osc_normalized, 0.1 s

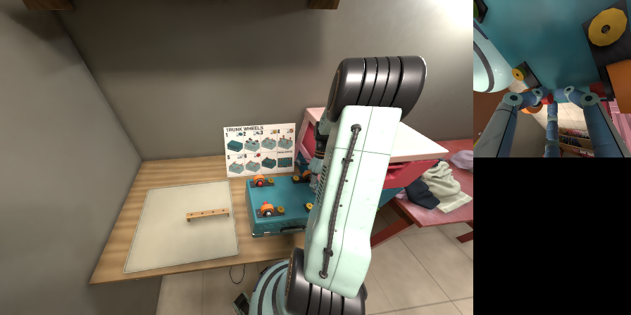R 138 -344 196, -37 22 -90, -5 -97 -22, 15, tips 0 -16 147, 12 7 145, -15 9 147. Base. Camera 38 160 757, 58 -44 -69, -60 -80 0

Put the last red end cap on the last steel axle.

[0.000, 0.000, 0.000, 0.000, 0.000, 0.000, 1.00, 0.000, 0.000, 0.000, 0.000, 0.000, 0.000, 0.000, 0.000, 0.000, 0.000, 0.000, 0.000]
